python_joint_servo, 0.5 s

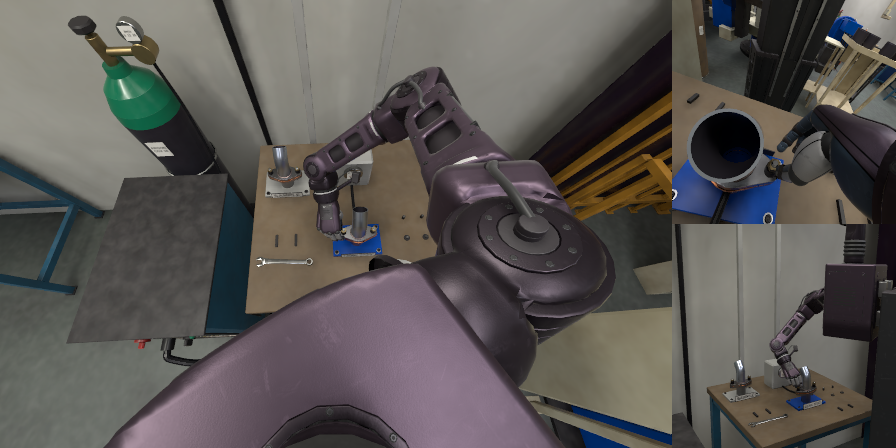R joints 71 38 -123 85 118 -66 -100, 312 -184 96, -22 -26 -94, -76 65 0, 6, tips 2 26 104, 13 52 105, 5 37 63, -8 34 55, -18 33 50. Torso joints 897. Base. Head -32 66. Camera 105 -31 735, 34 -22 -91, -53 -85 0
arm.servo_j([1.240, 0.660, -2.146, 1.480, 2.058, -1.152, -1.751])
arm.gripper.move(0.006)
arm.move_thumb(0.002, 0.026, 0.104)
arm.move_index(0.013, 0.052, 0.105)
arm.move_middle(0.005, 0.037, 0.063)
arm.move_ring(-0.008, 0.034, 0.055)
arm.move_little(-0.018, 0.033, 0.050)
torso.move(0.897)
base.move(0.000, 0.000, 0.000)
head.move(-0.560, 1.151)

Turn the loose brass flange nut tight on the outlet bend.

arm.servo_j([1.234, 0.641, -2.138, 1.418, 2.081, -1.185, -1.784])
arm.gripper.move(0.004)
arm.move_thumb(0.018, 0.027, 0.104)
arm.move_index(0.013, 0.052, 0.106)
base.move(0.000, 0.000, -0.001)
head.move(-0.558, 1.150)
